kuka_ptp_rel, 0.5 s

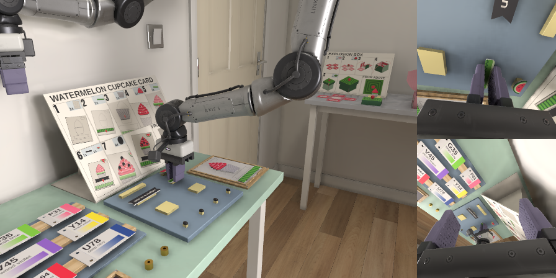R joints 55 -2 -35 45 27 -94 26, 659 -70 307, 0 0 -100, 0 -100 0, 94. L joints 12 7 -57 75 14 -76 74, 323 10 32, 0 0 -100, 36 -93 0, 11. Torso joints 700. Base. Camera 706 719 417, -54 -77 -33, -82 57 0

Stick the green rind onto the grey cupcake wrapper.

R: PTP_REL {A1 -0.10, A2 0.02, A3 -0.01, A4 0.16, A5 0.00, A6 -0.07, A7 0.06}
L: PTP_REL {A1 -3.23, A2 2.50, A3 -0.29, A4 9.42, A5 -1.66, A6 -5.22, A7 2.50}
L: GRIP(0.2)
